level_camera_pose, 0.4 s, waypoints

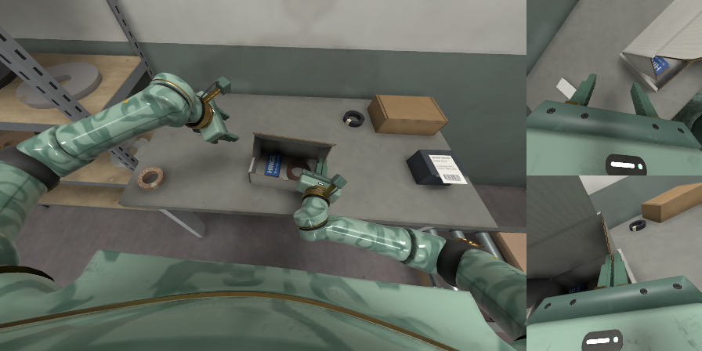R 182 454 317, 31 17 93, 93 12 -34, 2. L -99 375 390, 35 79 51, 41 36 -84, 62. Base. Head 6 59. Camera 584, 0 86 51, 100 0 0
R546614329531517593593512466002 L475594347535579551541536416062 B500500500 E500500

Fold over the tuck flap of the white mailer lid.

R546614329531517593593512466000 L488577347510598519489520403062 E501499
